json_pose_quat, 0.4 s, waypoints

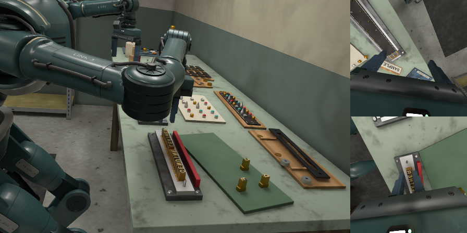R 421 -110 882, 0 0 -100, 100 1 0, 22. L 329 399 934, -1 0 -100, -70 71 0, 110. Base. Camera 237 -886 1201, 24 90 -36, 97 -20 14
{"right": {"position": [0.421, -0.110, 0.882], "rotation": [0.000, 0.705, 0.709, -0.002], "gripper": 0.022}, "left": {"position": [0.329, 0.399, 0.934], "rotation": [0.004, 0.378, -0.926, 0.000], "gripper": 0.110}, "base": [0.000, 0.000, 0.000]}

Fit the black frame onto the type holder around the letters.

{"right": {"position": [0.421, -0.110, 0.881]}, "base": [0.025, 0.001, 0.040]}
